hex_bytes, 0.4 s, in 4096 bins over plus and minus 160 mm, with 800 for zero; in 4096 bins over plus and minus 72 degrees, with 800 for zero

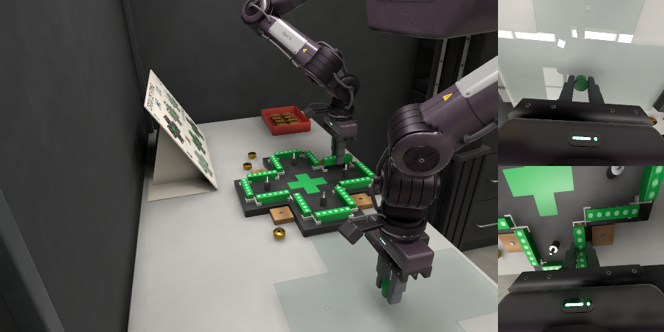R 226 456 892, 0 100 0, -21 0 98, 17. L 211 473 430, 0 100 0, -21 0 98, 25. Base. Camera 511, -3 46 89, 100 6 0

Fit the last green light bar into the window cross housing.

7FE800826800800800EB68027FD802800800800FED800800800
